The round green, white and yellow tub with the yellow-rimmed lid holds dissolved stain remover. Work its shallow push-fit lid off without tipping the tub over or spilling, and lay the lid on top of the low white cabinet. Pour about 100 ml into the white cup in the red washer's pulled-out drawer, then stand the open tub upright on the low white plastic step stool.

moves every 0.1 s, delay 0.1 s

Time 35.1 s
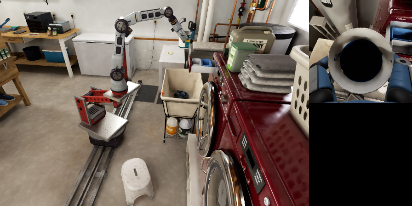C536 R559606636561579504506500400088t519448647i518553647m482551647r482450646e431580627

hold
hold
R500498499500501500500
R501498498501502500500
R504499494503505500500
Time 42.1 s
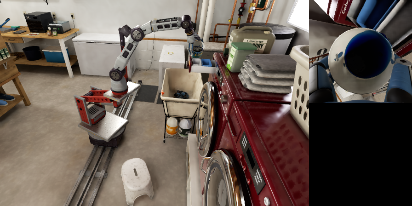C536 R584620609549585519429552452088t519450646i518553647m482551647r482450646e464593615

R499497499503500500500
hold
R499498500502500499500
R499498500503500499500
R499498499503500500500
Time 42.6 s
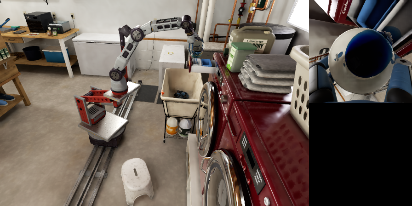C536 R584620609550584522429554454088t519450646i518553647m482551647r482450646e464593615

R500498500502500500500
R500498500502500500500
R499497500503500500500
hold
R499498499502500499500
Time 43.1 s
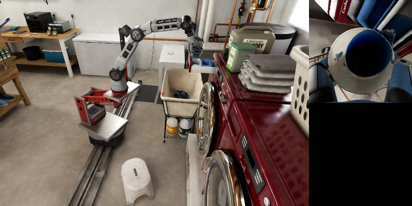C536 R584620609550583526429556457088t519450646i518553647m482551647r482450646e464593614

R499498499502500499500
R499498499503500500500
R500498500503500500500
R500498499503500499500
hold
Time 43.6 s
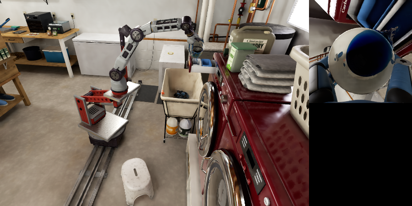C536 R584619609550582529430558459088t519450646i518553647m482551647r482450646e464593613

R499498500502500500500
hold
R499499500499500500500
R499499500496500500500
R499500501492500501500
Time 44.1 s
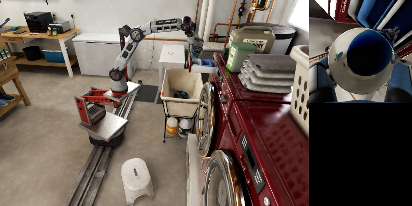C536 R583619609551581530430559460088t519450646i518553647m482551647r482450646e464593613

R500501502488500502500
R500501503486500502500
R500500502485500501500
R499499501487500501500
R499499501490500501500
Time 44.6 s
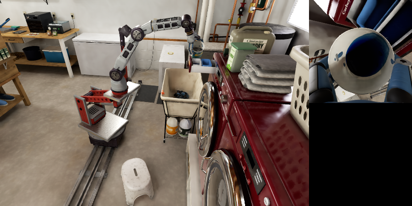C536 R584620609548587512428547449088t519450646i518553647m482551647r482450646e464593617

R500499500493500501500
hold
R500498500499500500500
hold
hold
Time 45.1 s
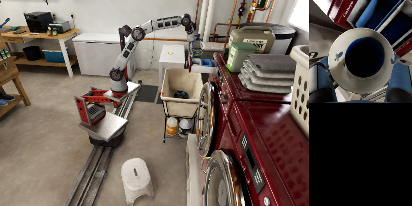C536 R584621609547588502428540444088t519450646i518553647m482551647r482450646e465593619

hold
hold
hold
hold
hold
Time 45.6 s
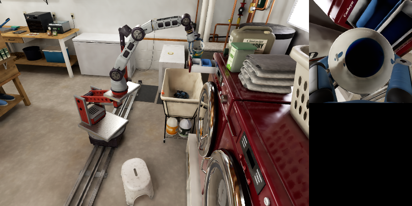C536 R584620609547588502428540444088t519450646i518553647m482551647r482450646e465593619

hold
hold
hold
hold
hold
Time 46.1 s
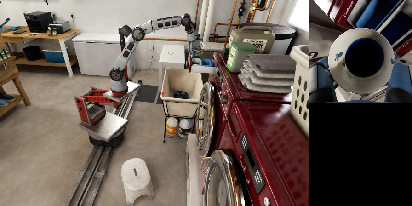C536 R584620609547588502428540444088t519450646i518553647m482551647r482450646e465593619

hold
hold
hold
R499497501
R498495502498499500500
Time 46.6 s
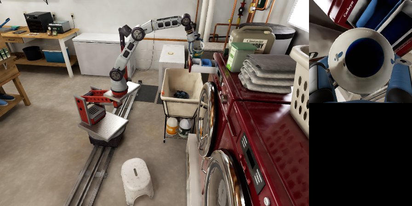C536 R584620609547588502428540444088t519450646i518553647m482551647r482450646e465593619

R497493503497498499500
R494492505495496498500
R490490506493494498500
R485489506491491497500
R481489505490489496500
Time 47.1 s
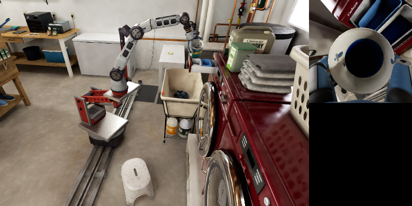C536 R581618611549587499432537437088t519450646i518553647m482551647r482450646e461591621

R477489505490487496500
R475489504489486496500
R473489502489486496500
R472488500489485497500
R473489499489485498500
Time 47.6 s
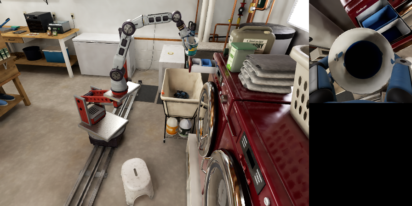C536 R570613613556583494451527417088t519450646i518553647m482551647r482450646e444584624

R473489499489485498500
R474490498490486499500
R474491498490486500500
R478493498491487500500
R481494499493489500500
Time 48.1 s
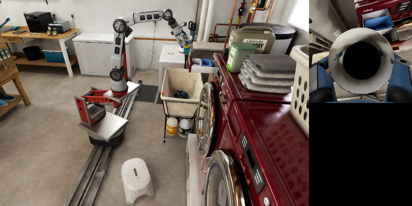C536 R556608612560580493476510403088t519449646i518553647m482551647r482450646e428580625

R486497499495492501500
R490497500496495501500
R495498499
R497498500499499500500
hold
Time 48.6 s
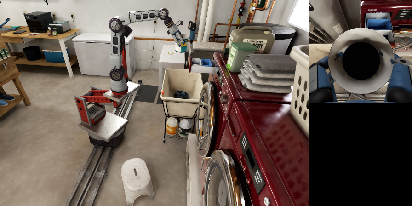C536 R550607612560580494489500401088t519449646i518553647m482551647r482450646e421579625

hold
hold
hold
hold
hold
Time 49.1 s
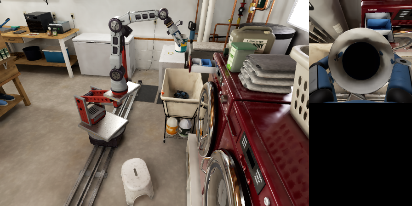C536 R549607612560580494490500401088t519449646i518553647m482551647r482450646e421579625

hold
hold
hold
R499501499
R497505497
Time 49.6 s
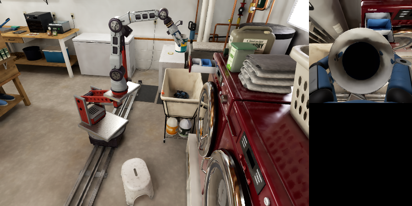C536 R549607612560580494489500401088t519449646i518553647m482551647r482450646e421579625

R494514492500502500500
R490523487500503500500
R485533480500505500500
R480540476500506500500
R477543473500507500500
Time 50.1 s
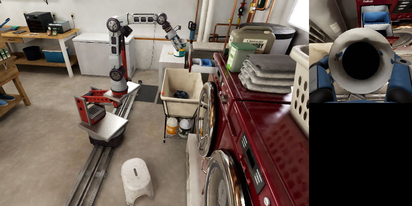C536 R546617606560580491485500401088t519449646i518553647m482551647r482450646e416578625

R477544473500507500500
R478544472499507500500
R480545472499507500500
R482545473500507500500
R485544473500507500500
